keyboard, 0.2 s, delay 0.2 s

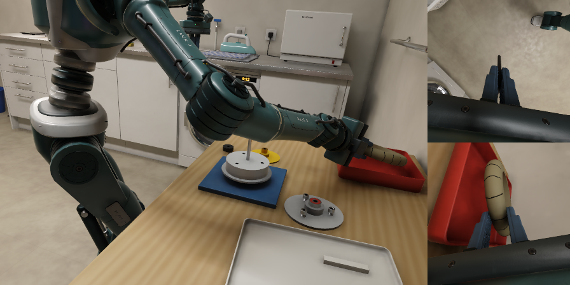R 414 294 720, 80 38 47, 32 -93 19, 26. L -69 137 1233, 0 100 -1, -91 0 -42, 5. Base. Camera 371, 2 38 92, 100 -6 0

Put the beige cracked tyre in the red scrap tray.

R> d4 w1 k3 j6 z14 L> x5
